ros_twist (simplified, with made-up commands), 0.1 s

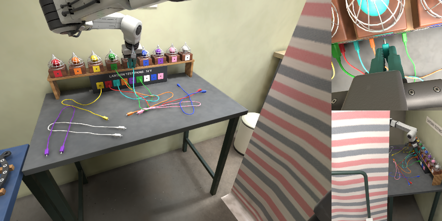R 902 -5 975, 39 0 -92, 0 -100 0, 11. Base. Camera -33 187 1309, 76 -33 -56, -39 -92 1

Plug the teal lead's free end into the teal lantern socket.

twist: {linear: {x: 0.021, y: -0.001, z: 0.000}, angular: {x: 0.00, y: 0.00, z: 0.00}}
gripper: {position: 0.000}
cmd_vel: {linear: {x: 0.000, y: 0.000}, angular: {z: 0.00}}
